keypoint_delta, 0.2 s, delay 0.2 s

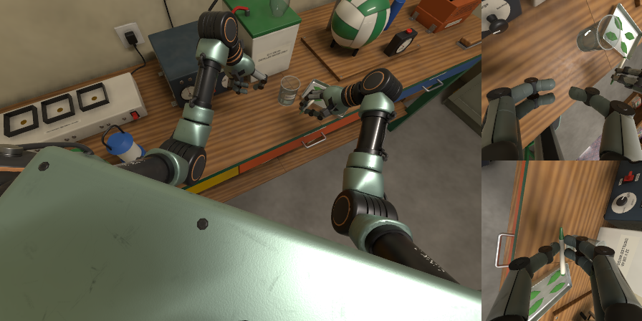R 226 571 457, -50 79 36, -57 -61 55, 4, tips 0 -11 146, 12 11 147, -12 10 147. L 34 520 494, 37 92 11, 92 -34 -20, 18, tips 0 18 129, 12 -17 131, -12 -17 131. Camera 660, 0 91 42, 100 0 0

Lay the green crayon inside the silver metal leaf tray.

R532499520528507511540515514t500505498i500496499m500497499 L500500501505499498497502500t500501500i500500500m500500500
